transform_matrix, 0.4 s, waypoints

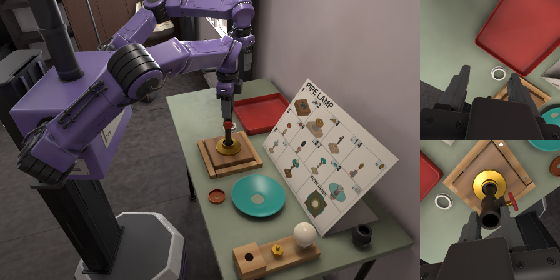R 478 106 967, 0 1 -100, -23 -97 -1, 32. L 529 390 992, 0 0 -100, 69 -73 0, 59. Base. Camera 491 -720 1545, -7 76 -65, 100 5 -5
right matrix: 0.974 -0.226 -0.001 0.478 -0.226 -0.974 0.005 0.106 -0.002 -0.005 -1.000 0.967; gripper: 0.032
left matrix: 0.727 0.687 0.001 0.529 0.687 -0.727 0.000 0.390 0.001 0.000 -1.000 0.992; gripper: 0.059
base: 0.000 0.000 0.000

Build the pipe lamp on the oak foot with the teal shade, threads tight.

right matrix: 0.351 -0.936 0.010 0.478 -0.937 -0.351 -0.001 0.106 0.004 -0.009 -1.000 0.968; gripper: 0.026
left matrix: 0.727 0.687 0.001 0.529 0.687 -0.727 0.000 0.390 0.001 0.001 -1.000 0.992
